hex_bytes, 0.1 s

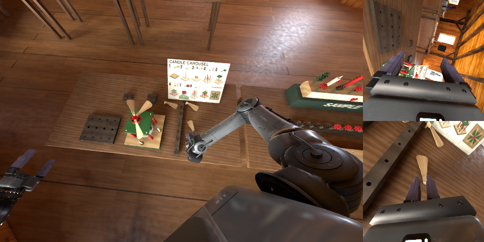R 80 817 222, 4 65 76, 80 -47 36, 19. L -627 563 43, 8 31 95, 3 -95 31, 94. Base. Head -35 69. Camera 873, 0 93 36, 100 0 0

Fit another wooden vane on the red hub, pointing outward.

8078038337F880D7EDCC0800800800800800800011800800800800800
